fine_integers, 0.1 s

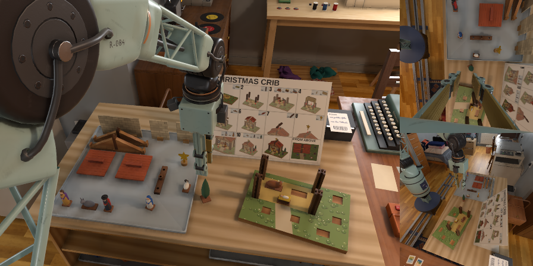R 804 -182 210, 1 -1 -100, 99 -11 1, 38. Base. Camera 185 -286 888, 73 13 -67, 16 -99 -2
80366,-18225,20990,23314,20882,-16,3848,0,0,0

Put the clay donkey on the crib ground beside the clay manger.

79497,-12637,20412,23153,21285,31,3848,-4,-11,2
